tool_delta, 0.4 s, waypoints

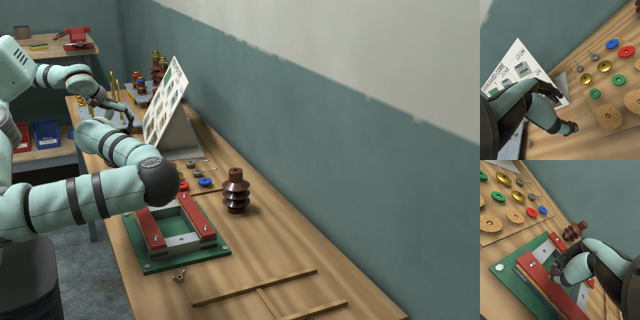R -256 587 1149, 0 100 -1, 89 1 46, 8, tips 13 26 105, 18 44 105, 4 49 106. L -378 542 1478, 0 100 0, -80 0 -59, 53, tips 13 -7 104, 17 -72 105, 3 -72 105. Base. Camera 1493, -1 40 92, 100 2 0

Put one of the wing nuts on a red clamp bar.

R534505505500501510492t500506498i500498499m500495498 L501500500500500500501t500500500i500500500m500500500 B500500500
